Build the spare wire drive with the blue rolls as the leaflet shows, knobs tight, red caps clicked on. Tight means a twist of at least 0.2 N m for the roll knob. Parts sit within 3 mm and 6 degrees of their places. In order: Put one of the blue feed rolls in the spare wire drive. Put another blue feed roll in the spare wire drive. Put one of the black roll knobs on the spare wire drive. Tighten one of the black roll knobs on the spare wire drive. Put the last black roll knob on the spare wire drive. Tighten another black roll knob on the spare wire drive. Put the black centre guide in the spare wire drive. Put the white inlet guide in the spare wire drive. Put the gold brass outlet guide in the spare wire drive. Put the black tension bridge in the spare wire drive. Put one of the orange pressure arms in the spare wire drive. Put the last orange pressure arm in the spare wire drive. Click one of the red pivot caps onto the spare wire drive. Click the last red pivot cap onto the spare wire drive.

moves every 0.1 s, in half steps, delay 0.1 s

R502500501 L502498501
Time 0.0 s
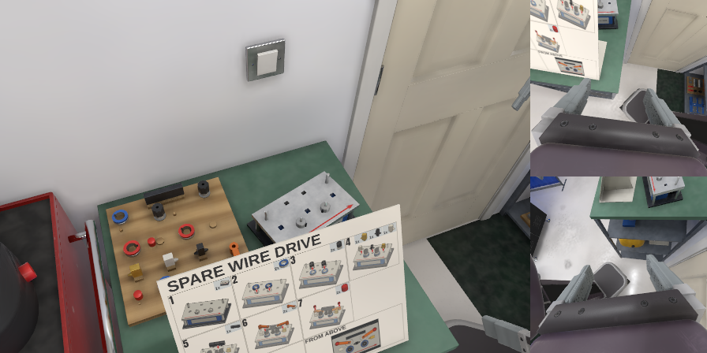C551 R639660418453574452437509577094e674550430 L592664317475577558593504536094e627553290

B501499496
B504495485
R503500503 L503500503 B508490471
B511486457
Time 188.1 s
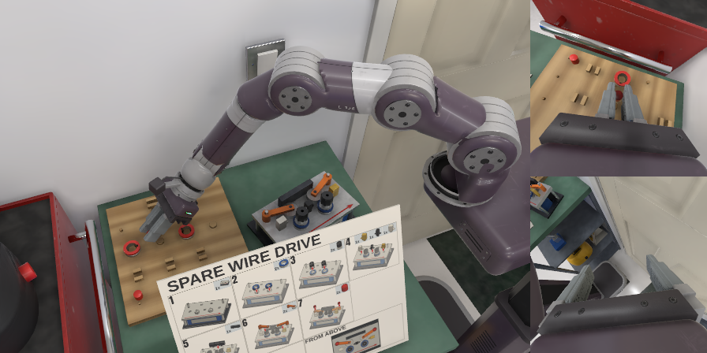C551 R665677465433574508523509597094e691570439 L434706378436567461448500585016e512615393

L581428509500488498500
L603452510500486498500
Re500500498 L615478511498484498500e536446530
L621492514498482500500
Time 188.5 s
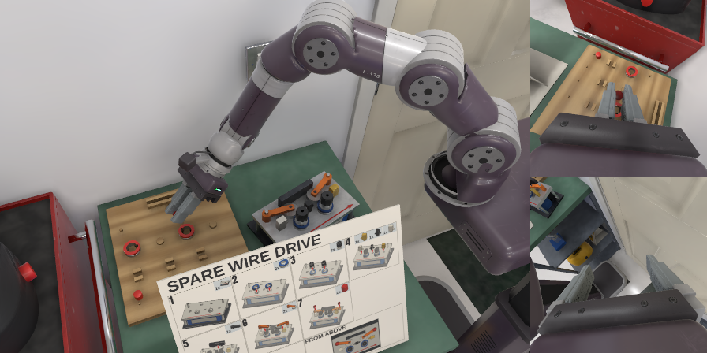C551 R665677465433574508523510597094e691570439 L453693380440567456441499581016e521596396

L621498514500482500500
L623500514500484498500
L621500512498484498500
L609500511498486498500
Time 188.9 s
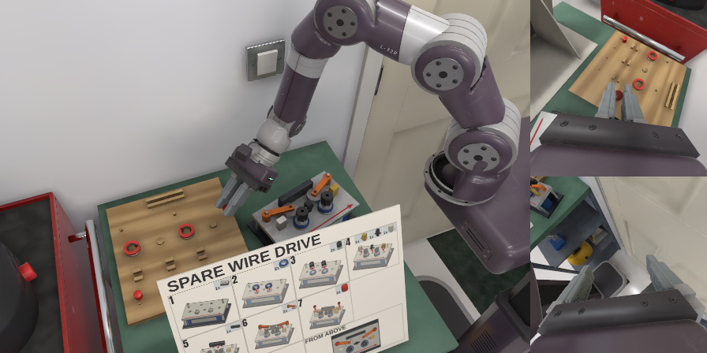C551 R665677465433574508523509597094e691570439 L482692384446567449431499572016e532588405

L589500508500490498500
L562500504500492498500
L538500502
L518500501
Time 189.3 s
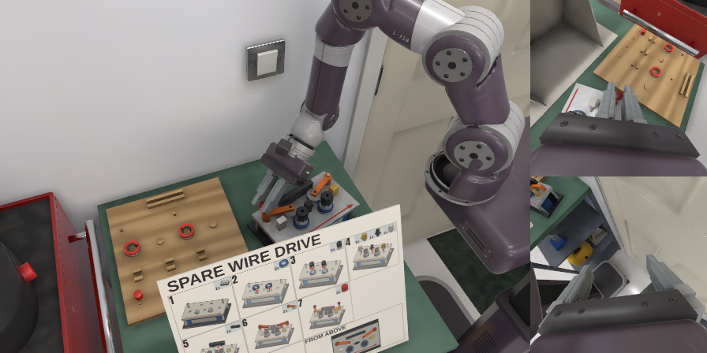C551 R665677465433574508523509597094e691570439 L496692386449567446427500569016e537586410

L506500500500500500500
hold
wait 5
L500502500
L500506500
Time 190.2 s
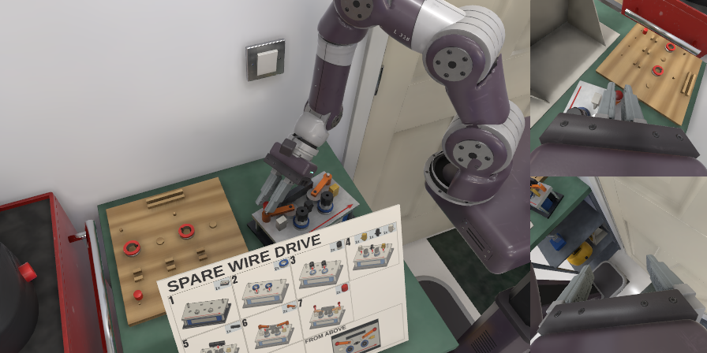C551 R665677465433574508523509597094e691570439 L497693386449567446427500569016e537586411

L502508498
L502506498
L500504498
L500504500
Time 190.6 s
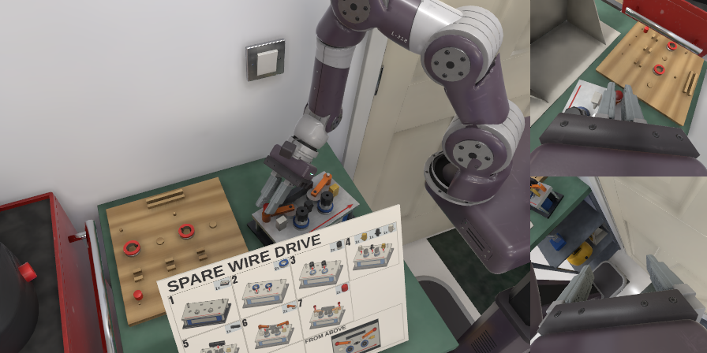C551 R665677465433574508523509597094e691570439 L497694386449567446427500569016e537588411

L500506500
L502506500
L502508498
L502510500
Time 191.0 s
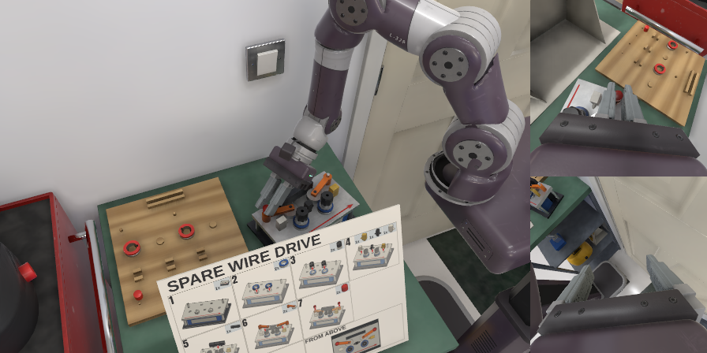C551 R665677465433574508523509597094e691570439 L497696386449567446427500569016e536590412

L500506500
L500506500
L500508500
L500510500
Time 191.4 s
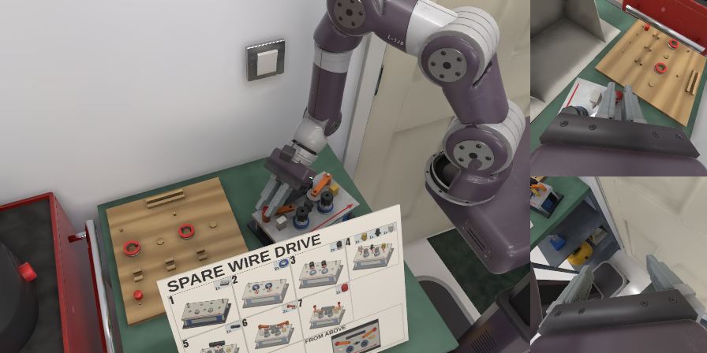C551 R665677465433574508523509597094e691570439 L497697386449566445427500569016e535591412

hold
hold
hold
L502506500
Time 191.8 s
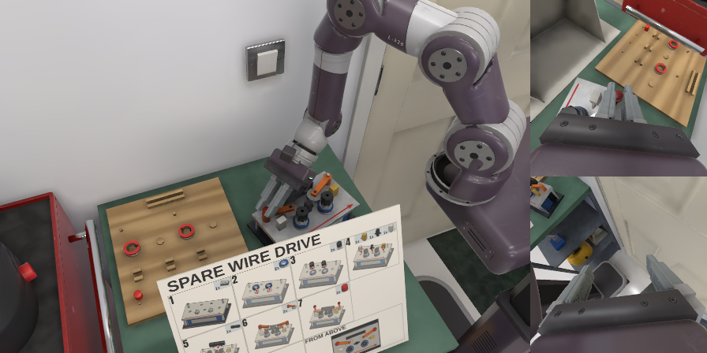C551 R665677465433574508523509597094e691570439 L497697386448566445427500568016e535591412

L502502500
L502498500
L502494500
hold
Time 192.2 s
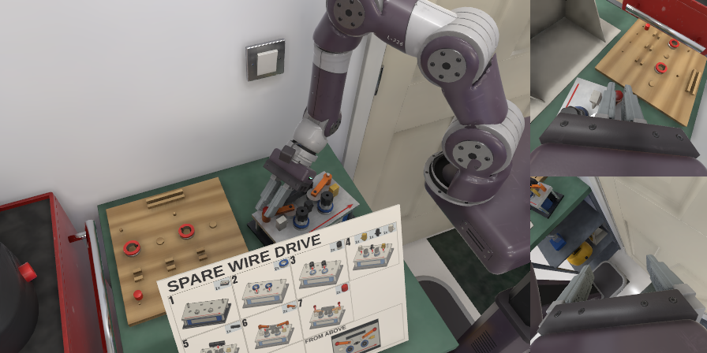C551 R665677465433574508523509597094e691570439 L497697386449567446427500569016e536590412

hold
L502498500500500500500
hold
hold
hold
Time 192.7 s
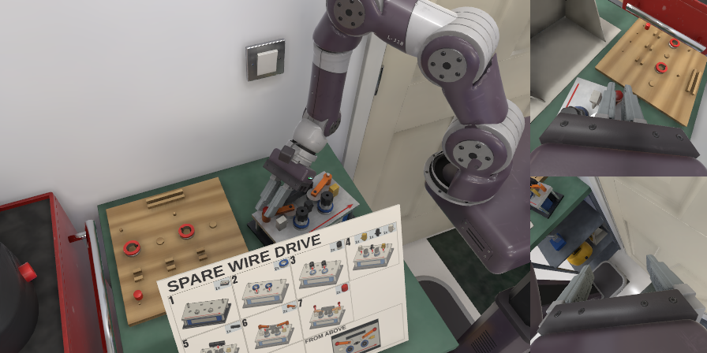C551 R665677465433574508523509597094e691570439 L497697386449567446427500569016e536590412

L502498500500500500510
L502498500500500500509
hold
L502498498
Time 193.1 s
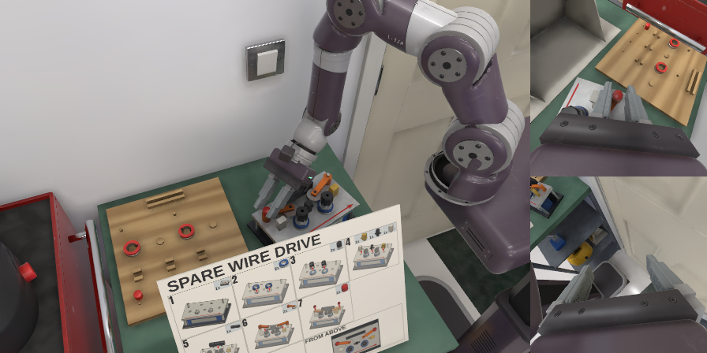C551 R665677465433574508523510597094e691570439 L497697386449567446427500569025e536590412

hold
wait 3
L502482500
L498466498
L489466491
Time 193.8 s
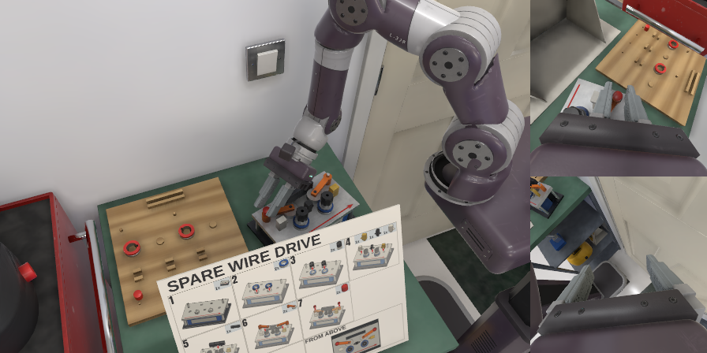C551 R665677465433574508523510597094e691570439 L497694386449567446427500569025e536589411

L475478482500496502500
L452490467500492500500
L427496454500490500506
L410500441500488500500
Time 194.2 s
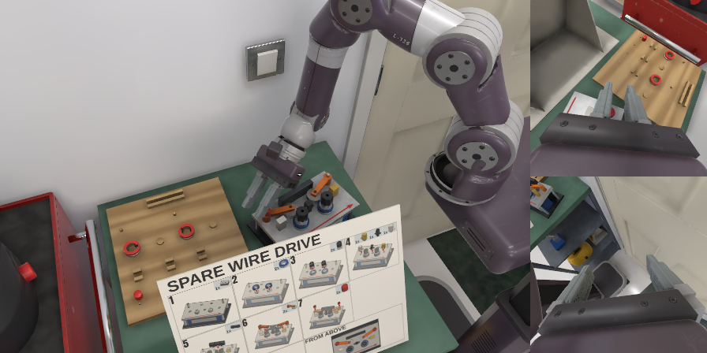C551 R665677465433574508523510597094e691570439 L486691379452567444424500565031e533586404

L398500434500488500500
L396498432500488500500
L396498432502488502500
L394498433502488502500
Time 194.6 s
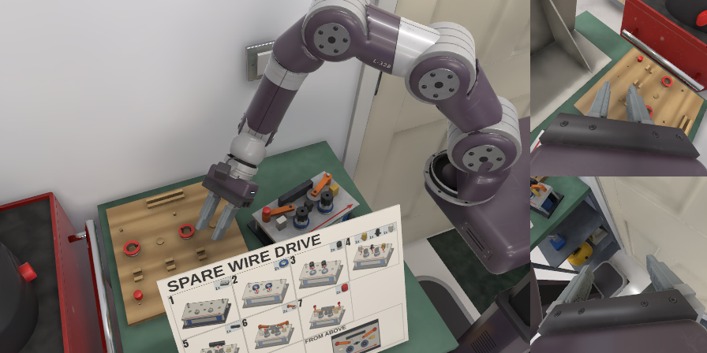C551 R665677465433574508523509597094e691570439 L463691365458568440418500557031e522592393

L394498433500488502500
L396508434500490502500
L402520438500492502500
L419538449500494502500
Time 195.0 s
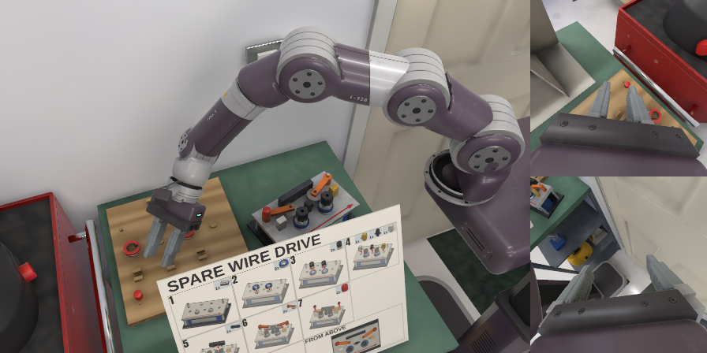C551 R665677465433574508523509597094e691570439 L440693350464569437413501549031e512607384

L441552462500496502500
L467546478
L486528493
L496512500
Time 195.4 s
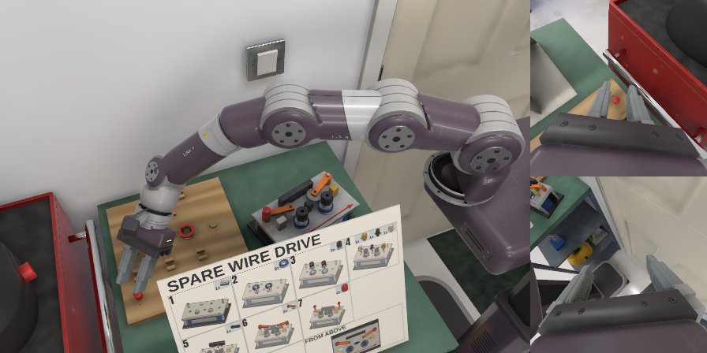C551 R665677465433574508523509597094e691570439 L432702345466569436412501547031e508621381

hold
hold
hold
hold
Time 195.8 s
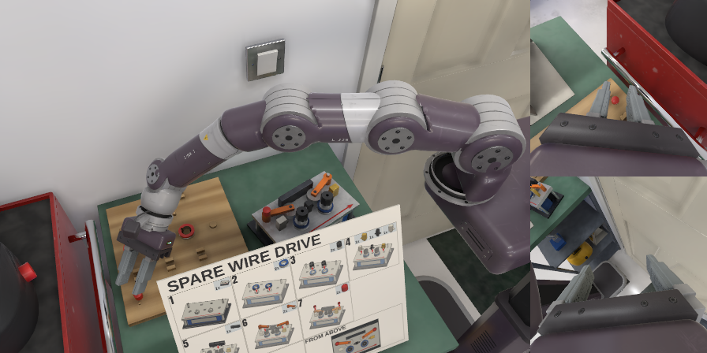C551 R665677465433574508523509597094e691570439 L431703345465568436412500548031e508624381

hold
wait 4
L502506500
L502516500
L502530500
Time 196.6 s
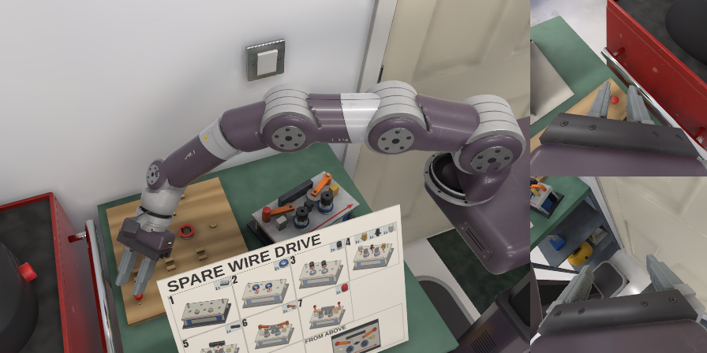C551 R665677465433574508523509597094e691570439 L431705345465568436412500548031e508625381

L502538500
L502538500
L502530500
L502520500
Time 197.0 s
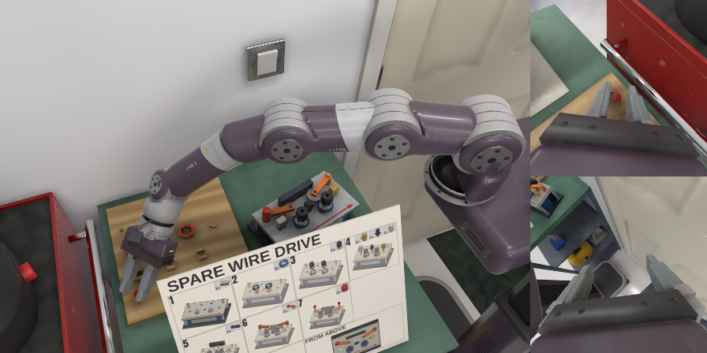C551 R665677465433574508523509597094e691570439 L431712345465568436412500548031e508632381

L502508500
L502500500
hold
hold
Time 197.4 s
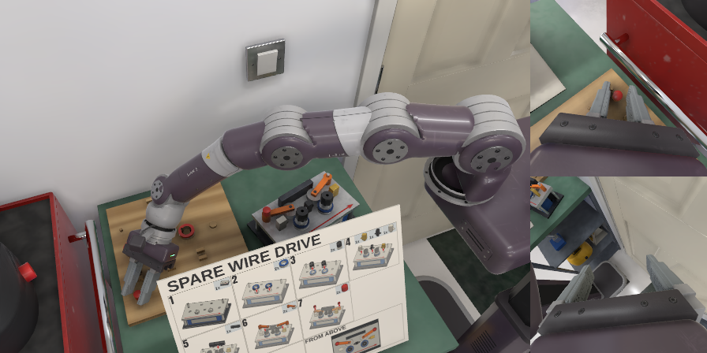C551 R665677465433574508523509597094e691570439 L431715345465568436412500548031e508635381

L502498500500500500469
hold
hold
hold
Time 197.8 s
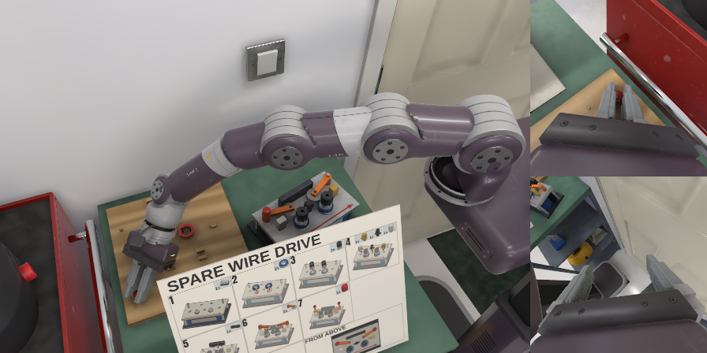C551 R665677465433574508523509597094e691570439 L431715345465568436412500548016e508635381

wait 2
L502486500
L504472500
L506448502
L512428505500500500500
L526412524500502500500
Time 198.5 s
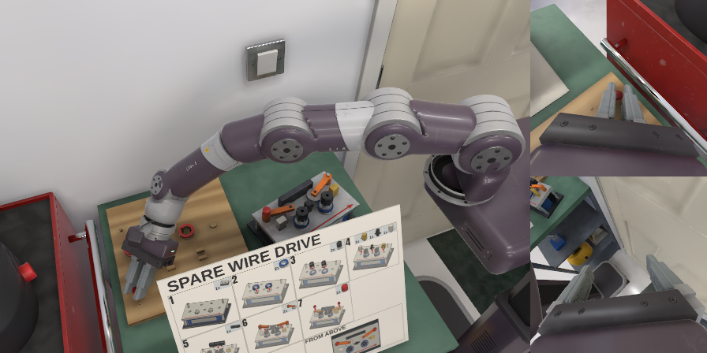C551 R665677465433574508523509597094e691570439 L432710345465568436412500548016e508629381

L545414547500504500500
L562436568500504498500
L575464581500506498500
L583484583500508498500
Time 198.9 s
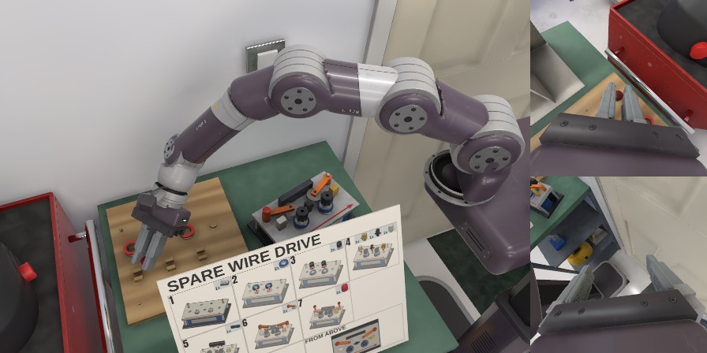C551 R665677465433574508523509597094e691570439 L440693355462568437414499551016e513606386

L587494581500508498500
L593498574500508498500
L599500572500510498500
L602500566500510498500
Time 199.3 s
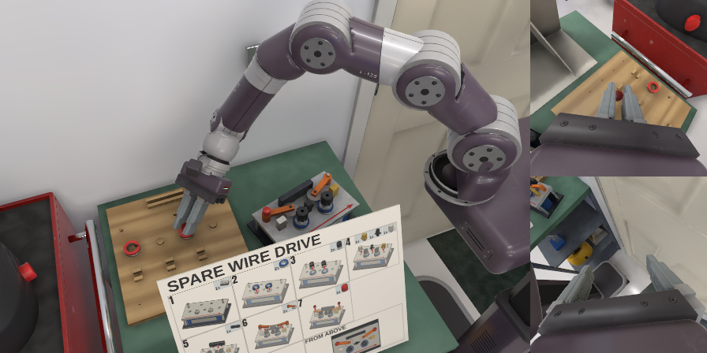C551 R665677465433574508523509597094e691570439 L459691372457568440418499557016e521595397

L606498560500510498500
Re500500498 L608498555500510498500e545470547
L610500553500512498500e549474547
L607502549500514500500e555480547
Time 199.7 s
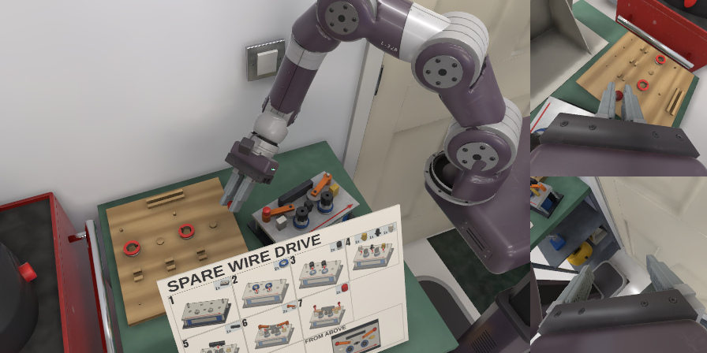C551 R665677465433574508523509597094e691570438 L484691388452568444424500565016e535586410

L609502547500516500500e561484548
L611500545500518498500e567486548
L611502541500520498500e573490550
L609504541500524498500e581496551
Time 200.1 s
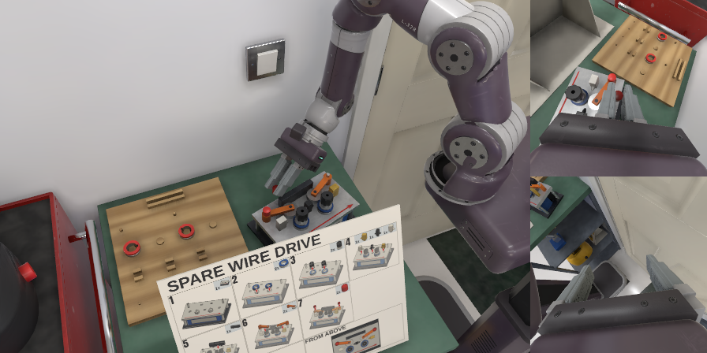C551 R665677466433574508523509597094e691570438 L508691398445568451434500575016e550584421

L601504542500526498500e585498549
L581504545502524498500e581500541
L559504546502522498500e566502532
L538504536500516498500e548502523
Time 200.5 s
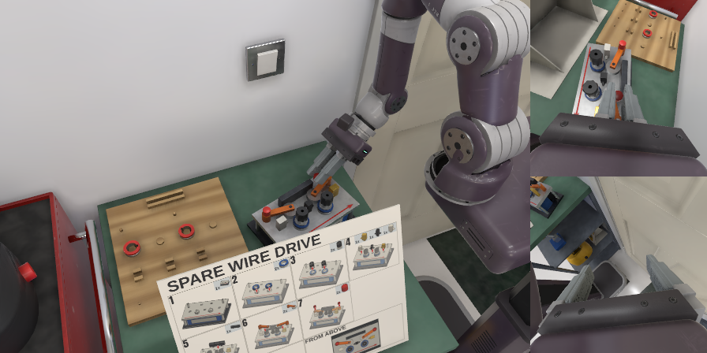C551 R665677466433574508523509597094e691570438 L528692408436568463449499586016e567584430

L519504523500510498500e529502512
L507502512e512500505
L502500504500502500500e506500502
Le502500502
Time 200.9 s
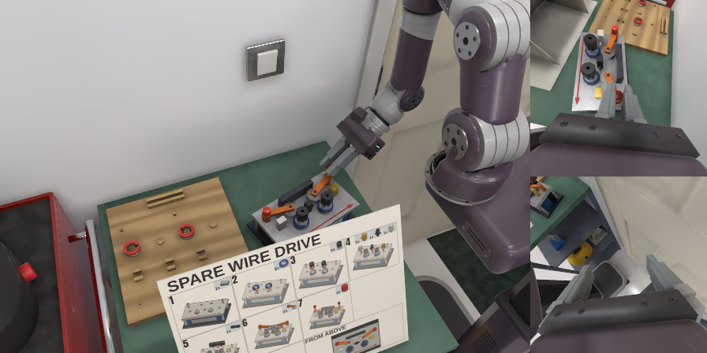C551 R665677466433574508523510597094e691570438 L532693413435568467455500589016e571584431

hold
hold
hold
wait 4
L498500496
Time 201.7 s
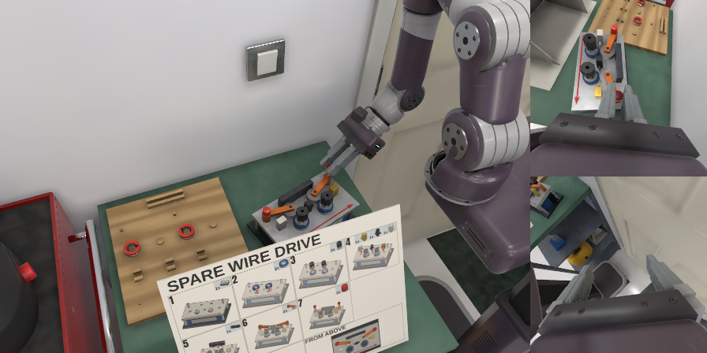C551 R665677466433574508523510597094e691570438 L532693413434568467455500589016e571584432

hold
L498500498
hold
hold
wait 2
